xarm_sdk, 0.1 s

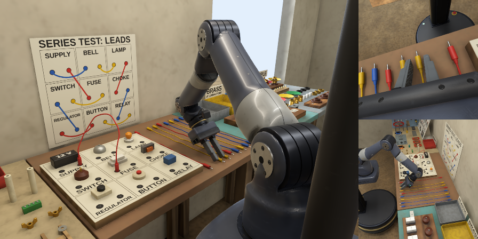R 396 -231 17, -71 0 -71, 1 100 0, 24. Base. Camera -123 463 467, 67 -65 -34, -70 -72 0
arm.set_servo_cartesian([396.4, -231.1, 17.0, -179.7, -45.1, 179.3])
arm.set_gripper_position(186)
base.move(0.0, 0.0, 0.0)

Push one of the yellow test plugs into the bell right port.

arm.set_servo_cartesian([396.5, -232.0, 16.4, -179.7, -45.1, 179.3])
arm.set_gripper_position(1)
